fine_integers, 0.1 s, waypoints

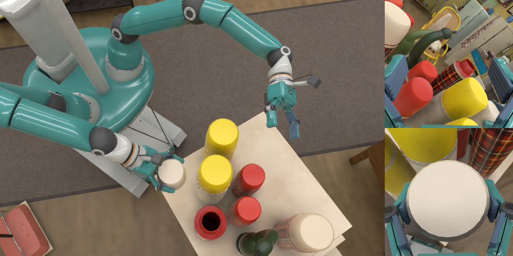R 552 -146 261, 73 25 -64, 32 -95 0, 76. L 735 92 370, 53 -85 0, -61 -38 69, 96. Camera 704 -261 1094, -22 29 -93, 81 58 -1
55158,-14609,26112,-26873,-4500,-12659,7578,73457,9176,36966,16638,-2076,10573,9600

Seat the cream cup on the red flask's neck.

55442,-15083,28717,-26741,-4819,-12615,6697,73456,9153,36934,16748,-2194,10539,9600
